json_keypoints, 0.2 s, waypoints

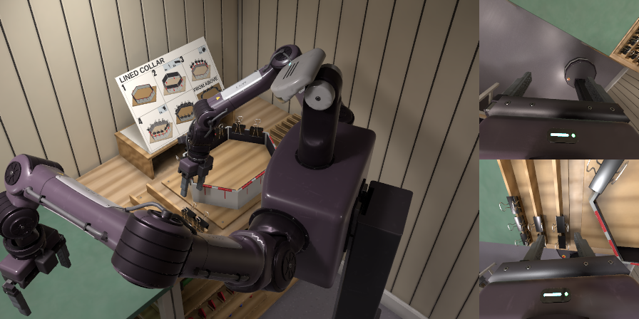R 500 -234 144, 10 26 -96, -33 -90 -28, 60. L 470 396 467, 0 0 -100, 0 -100 0, 110. Base. Camera -115 766 1313, 30 -68 -67, -91 -40 0
{"right": {"points": [488.2, -265.1, 259.0, 512.9, -197.8, 154.7, 486.7, -270.1, 132.6]}, "left": {"points": [470.7, 395.9, 586.5, 470.4, 330.6, 466.7, 470.5, 460.6, 466.4]}, "base": [0.0, 0.0, 0.000]}

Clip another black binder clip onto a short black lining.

{"right": {"points": [489.0, -265.1, 253.0, 513.6, -197.8, 148.7, 487.4, -270.1, 126.6]}, "left": {"points": [471.3, 394.0, 587.0, 471.1, 328.9, 467.1, 471.2, 458.9, 466.9]}}
